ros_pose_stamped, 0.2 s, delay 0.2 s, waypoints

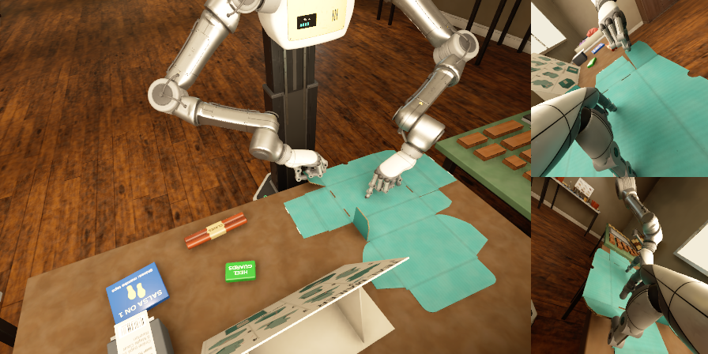R 421 -166 854, 8 24 -97, 30 92 25, 21, tips 16 25 121, 17 77 124, 7 47 81, -11 43 72. L 539 38 813, 1 0 -100, -9 100 0, 76, tips 9 12 132, 16 -114 134, 6 -47 80, -11 -43 72. Base. Camera 1080 -537 1595, -68 21 -70, 37 93 -8
right_pose: {position: {x: 0.4212, y: -0.1659, z: 0.8539}, orientation: {x: 0.155, y: 0.980, z: 0.126, w: 0.020}}
right_gripper: {position: 0.0209}
right_thumb: {thumb_x: 0.0156, thumb_y: 0.0250, thumb_z: 0.1211}
right_index: {index_x: 0.0172, index_y: 0.0773, index_z: 0.1237}
right_middle: {middle_x: 0.0068, middle_y: 0.0470, middle_z: 0.0808}
right_ring: {ring_x: -0.0107, ring_y: 0.0434, ring_z: 0.0718}
left_pose: {position: {x: 0.5388, y: 0.0378, z: 0.8133}, orientation: {x: -0.043, y: 0.999, z: 0.001, w: 0.004}}
left_gripper: {position: 0.0760}
left_thumb: {thumb_x: 0.0086, thumb_y: 0.0115, thumb_z: 0.1319}
left_index: {index_x: 0.0165, index_y: -0.1141, index_z: 0.1335}
left_middle: {middle_x: 0.0064, middle_y: -0.0473, middle_z: 0.0801}
left_ring: {ring_x: -0.0110, ring_y: -0.0431, ring_z: 0.0719}
base: {forward: 0.0000, left: 0.0000, turn_left: 0.000}

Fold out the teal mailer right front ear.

right_pose: {position: {x: 0.4192, y: -0.1466, z: 0.8733}, orientation: {x: 0.151, y: 0.963, z: 0.221, w: 0.035}}
right_gripper: {position: 0.0115}
right_thumb: {thumb_x: 0.0176, thumb_y: 0.0333, thumb_z: 0.1205}
right_index: {index_x: 0.0165, index_y: 0.0773, index_z: 0.1238}
right_middle: {middle_x: 0.0068, middle_y: 0.0462, middle_z: 0.0804}
right_ring: {ring_x: -0.0111, ring_y: 0.0433, ring_z: 0.0710}
left_pose: {position: {x: 0.5373, y: 0.0384, z: 0.8007}, orientation: {x: -0.044, y: 0.999, z: -0.012, w: 0.001}}
left_gripper: {position: 0.0609}
left_thumb: {thumb_x: 0.0094, thumb_y: 0.0056, thumb_z: 0.1329}
left_index: {index_x: 0.0160, index_y: -0.1196, index_z: 0.1303}
base: {forward: -0.0007, left: 0.0004, turn_left: 0.000}
